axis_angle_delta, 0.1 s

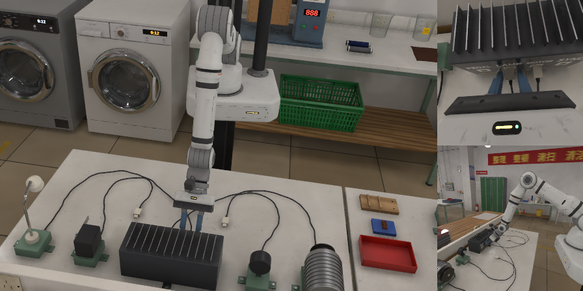R 698 -95 56, 62 -11 -78, -17 -99 0, 31. Camera 1617 -79 998, -82 4 -56, 1 100 6

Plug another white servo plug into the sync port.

position: -1.3 0.4 1.6; rotation: -0.18 -0.85 -0.49 0.1; gripper: 3.6
